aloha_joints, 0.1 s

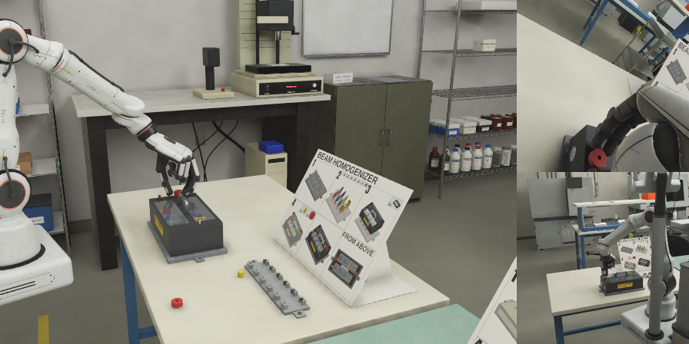R joints -15 3 124 -60 46 73, 573 47 117, -1 -1 -100, 81 -58 0, 27, tips 20 41 177, 34 88 178, 9 89 178, -15 61 80, -31 59 72. Torso joints 529. Camera -135 -1315 625, 58 76 -29, 80 -60 0
[-0.270, 0.044, 2.161, -1.049, 0.803, 1.277, 0.20, 0.020, 0.041, 0.177, 0.034, 0.088, 0.178, 0.009, 0.089, 0.178, -0.015, 0.061, 0.080, -0.031, 0.059, 0.072, 0.529]

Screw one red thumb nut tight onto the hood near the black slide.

[-0.274, 0.041, 2.165, -1.051, 0.805, 1.281, 0.20, 0.020, 0.041, 0.177, 0.034, 0.090, 0.178, 0.009, 0.090, 0.178, -0.014, 0.058, 0.087, -0.031, 0.056, 0.078, 0.529]
